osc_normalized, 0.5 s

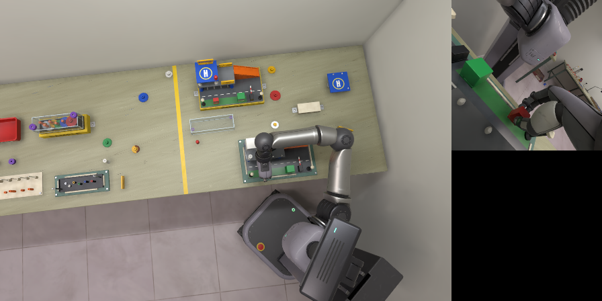R 363 -110 57, 0 0 -100, -77 64 0, 11, tips 13 27 104, 20 51 105, 5 51 105, -8 36 47. Base. Camera 402 84 1319, 11 -12 -99, -73 -68 0

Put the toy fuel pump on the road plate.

[0.005, -0.001, -0.070, 0.000, 0.050, 0.051, 1.00, 0.000, 0.000, 0.000, 0.000, 0.000, 0.000, 0.000, 0.000, 0.000, 0.000, 0.000, 0.000, 0.000, 0.000, 0.000]
